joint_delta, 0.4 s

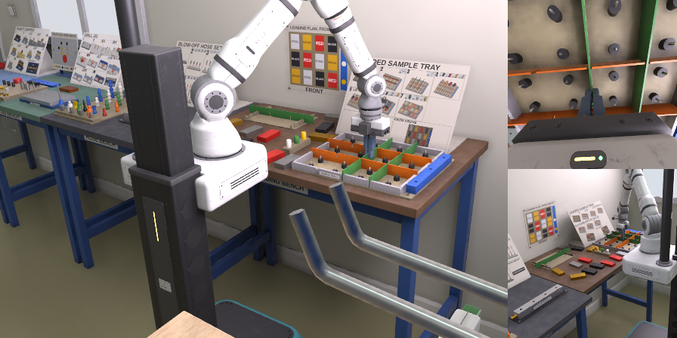R joints 39 39 114 0 28 -37, 436 -302 39, 0 0 -100, -3 -100 0, 2. Torso joints 555. Base. Camera -989 -978 673, 71 58 -40, 61 -79 -6

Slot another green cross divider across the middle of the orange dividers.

R500500500500500500518 B500500500
